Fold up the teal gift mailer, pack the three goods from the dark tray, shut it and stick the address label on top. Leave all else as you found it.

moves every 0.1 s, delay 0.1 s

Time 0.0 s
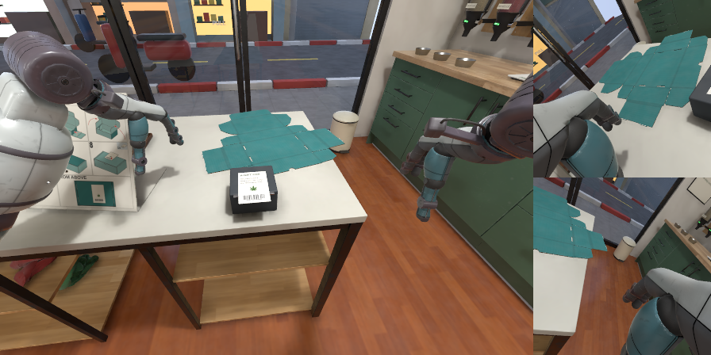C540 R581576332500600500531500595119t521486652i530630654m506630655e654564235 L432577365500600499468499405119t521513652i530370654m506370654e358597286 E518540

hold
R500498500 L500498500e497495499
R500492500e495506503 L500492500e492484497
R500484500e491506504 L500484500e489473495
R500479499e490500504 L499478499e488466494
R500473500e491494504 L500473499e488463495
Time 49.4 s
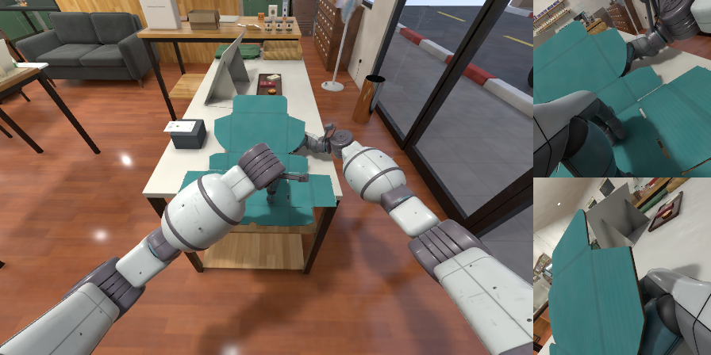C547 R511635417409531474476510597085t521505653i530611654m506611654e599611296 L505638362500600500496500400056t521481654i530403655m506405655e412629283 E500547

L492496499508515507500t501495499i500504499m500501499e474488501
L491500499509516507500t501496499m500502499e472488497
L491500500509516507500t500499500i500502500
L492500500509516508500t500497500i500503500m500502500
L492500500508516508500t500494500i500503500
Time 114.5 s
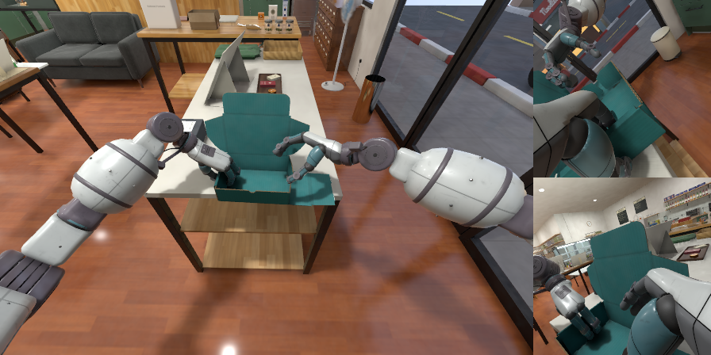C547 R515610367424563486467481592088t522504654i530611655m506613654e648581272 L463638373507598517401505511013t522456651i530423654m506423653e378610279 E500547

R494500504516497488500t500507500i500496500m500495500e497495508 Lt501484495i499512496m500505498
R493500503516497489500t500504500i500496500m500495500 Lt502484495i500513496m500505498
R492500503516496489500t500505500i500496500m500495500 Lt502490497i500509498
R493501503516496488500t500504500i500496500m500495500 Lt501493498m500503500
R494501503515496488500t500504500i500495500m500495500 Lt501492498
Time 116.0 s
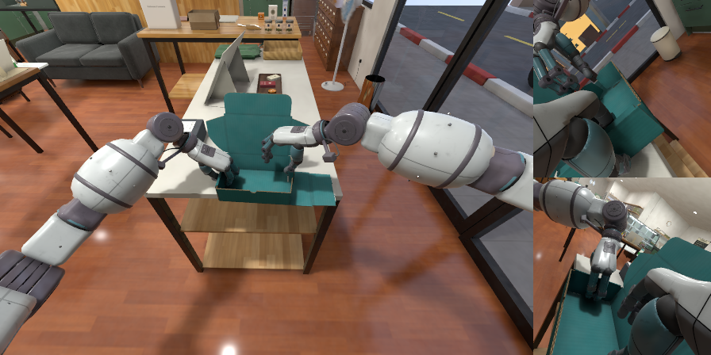C547 R510615373478597512414475544051t522520653i530591655m506591654e638569292 L463638374507598517401505511004t522453652i529428654m505428653e378610280 E500547

R493505501504486486500t500505500m500497500
R493508501503487487500t500505500i500496500m500496500
R492512501503487489500t500505500m500497500
R492521501502489491500t500505500i500496500m500496500
R491533502501493495500t500505500
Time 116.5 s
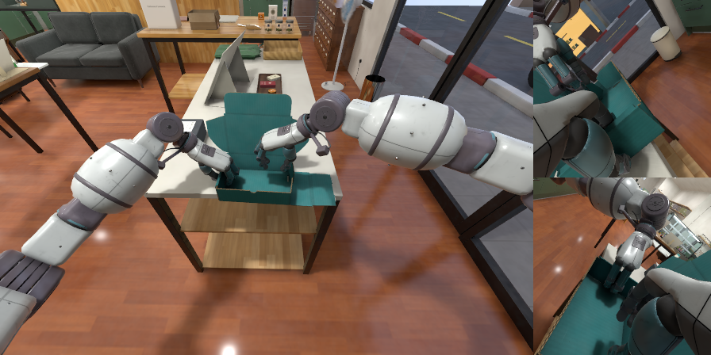C547 R507619374496599515402494519037t522528653i529585655m506586654e629565302 L463638374507598517401505511004t522453652i529428654m506428653e378610280 E500547

R492539503500495498500t500505500i500497500m500497500e486515506
R493539502500496500500t500503499i500497499e489515503
R495530502t500508498i500493498m500497499
R497522501500499500500t499501500i500499500m500499500
R499512500t500502500i500499500m500499500 L500499500500500498500
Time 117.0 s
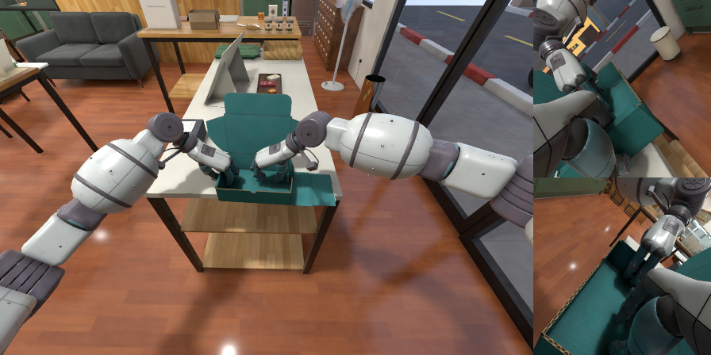C547 R504635375500599515401498510027t522534653i529581654m506582654e623572305 L463638374507598517401505511004t522453652i529428654m506428653e378610279 E500547

Rt500506499i500498500m500498500 L499498500499501493500
R501512500500500500500t501508498i500497499m500497499 L498498501499502490500t502483494i500512496m500507497
Rt501507499i500498500 L497497502499502488500t502480493i500514495
Rt501504500i500499501m500499500 L497496502499502488500t502478492i500516494m500508496
R502511500t501500500i501501501m500501500 L497495501499502488500m500509496
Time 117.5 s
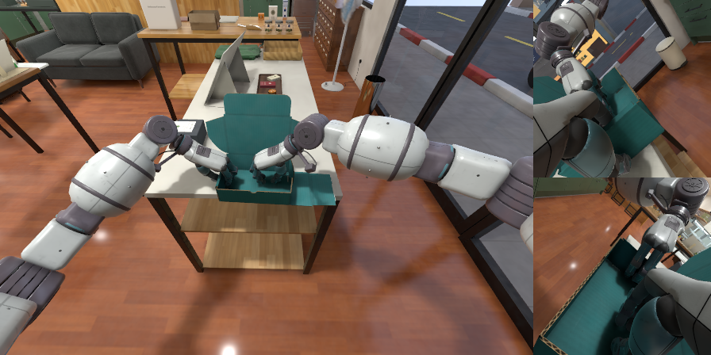C547 R503637376500599516400498509018t521539652i529576653m506578653e622573305 L463638374519597515402517513004t522452652i529428654m506428654e379613277 E500547

Ri501503501 L497496501499502490500m501510495
Rt500499500m500502500
Rt500499501i500504502
Rt500498501
Ri500504501
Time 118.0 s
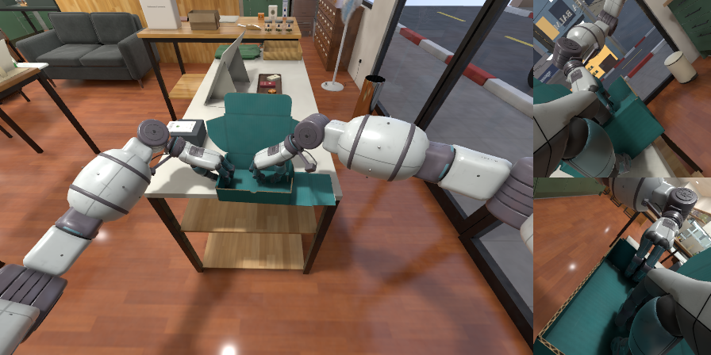C547 R502637376499599516400497510018t521539652i530576653m506580654e622573305 L462638374531594514406529514004t522452652i529428654m506428654e379615275 E500547

Rt500497501m500501501
hold
Ri500505502 Lt501488496i500510497m500506497
Rt500496501 Lt500499500i500501500m500501500
Lt500501500i500499500m500499500
hold
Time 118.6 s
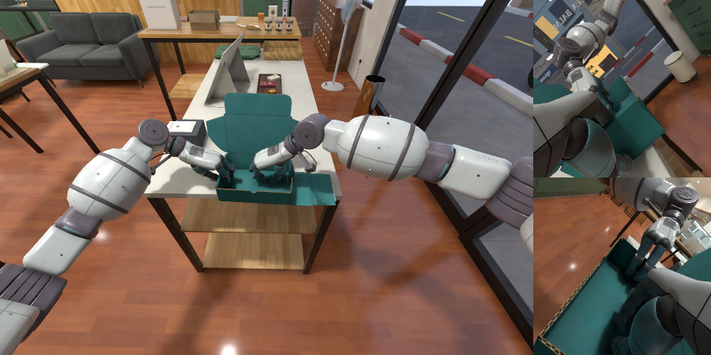C547 R503637376499599516400498509019t521540652i529576653m506581655e622573305 L462637374531594514405529514006t522454653i530427655m506427655e379615275 E500547

Lt500500499i500499499m500499499
Lm500499499
Lt500504500i500496500m500496500
Lt500509501i500494500m500493500
Lt500509501i500494500m500493500
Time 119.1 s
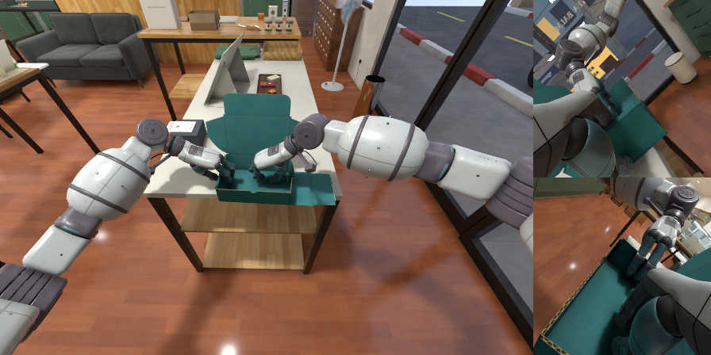C547 R503637376499599516400498509019t521540652i529576653m506581655e622573306 L462637374532594514406530515014t522457652i530422655m506423654e379615276 E500547

Li500496500
L500494501m499500500
L501478502500499501500
L502465502500499502500i500501499m500502500
L502460502500499502500i500502500m500502500
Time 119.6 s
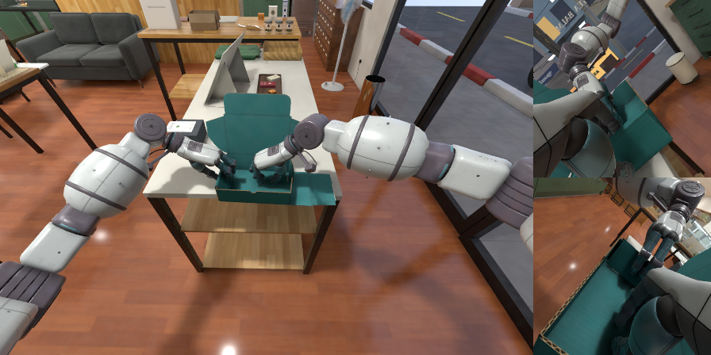C547 R503637376499599516400498509019t521540652i529576653m506581655e622573305 L463633374532594514406530514027t522464653i530416655m506418655e379614276 E500547

L500468501t500498501i500501500m500503500
L498482501499500498500t500499500i500501500m500501500
L497495501499501496500t501491498i500506499m500503499
L496501502499501495500t501482495i500512497m500506498
L496502502500501494500t501483495i500511497m500506498
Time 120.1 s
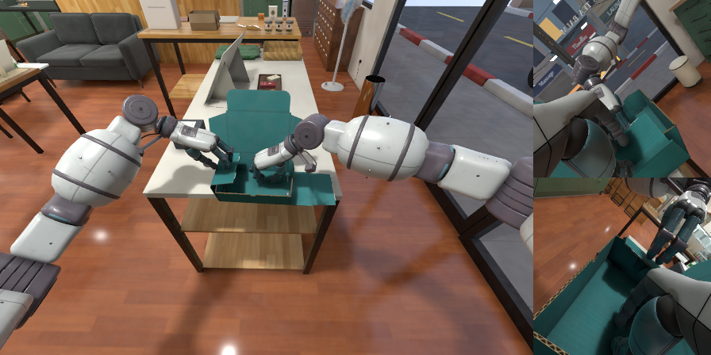C547 R503637376499599516400498509019t521540652i529576653m506581655e622573306 L462619374533593514406531514018t522460652i530421654m506421654e377610280 E500547

L496502501500501494500t500493498i500504499m500503499
L496502500499501495500m500501500
L495502500499501495500t500502501i500499501m500501500
L496504501499501495500t500499500i500501500m500502500
L498510502t500497500i500503500m500502500
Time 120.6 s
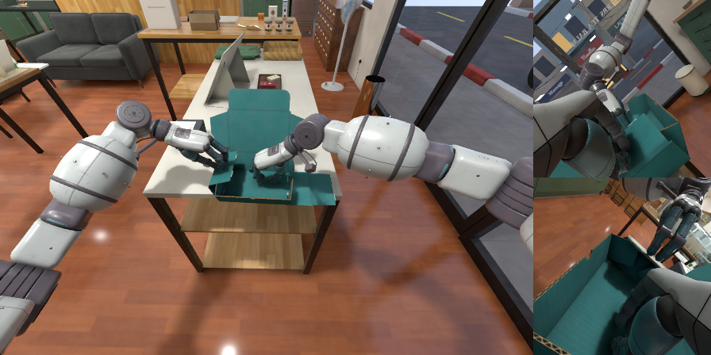C547 R503637376499599516400498509019t521540652i529576653m506581655e622573306 L460619374542590513410541515002t522449650i530427653m506426653e378612277 E500547

L500515501t500495499i500504499m500503500
L501519501t501496499i500505498
L502523501t501496499i500508498m500503499e499503496
L502526502t501497499e500504496
L501527502t501499500i500513497
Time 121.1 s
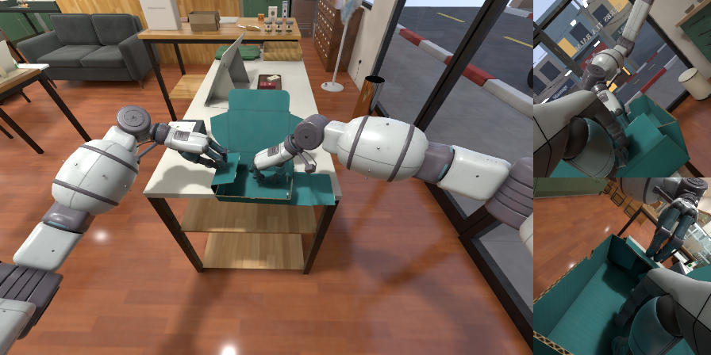C547 R502637376499599516400498510019t521540652i529576653m506581655e621573306 L460621374546588512411544515000t522440647i529421655m506430652e378614277 E500547

Lt501500501i500518495m500502500
Lt501502502i501522494m501503500
Lt501502501
Lt501501501i501524493m501504499
Li500524493m500505499
L500514500t500503502i500522494m500504499
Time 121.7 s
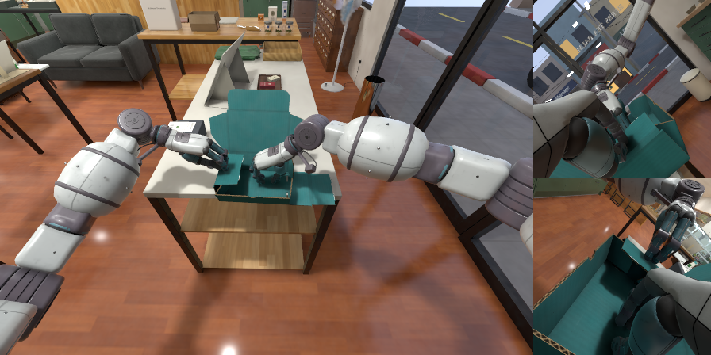C547 R502637376499599516400497510019t521540652i529577653m506581655e621573306 L461622374547587513412545515000t523435645i529416656m506430652e378615276 E500547

L502504497t500506503i500520495m500503500
L502494494t500508503i501517495m500500501
L501486492t499513505i501509498m500497501
L501481489501500503500t498519505i500498500m500492501
L500481486500498502500t499514504i500498501m500495501
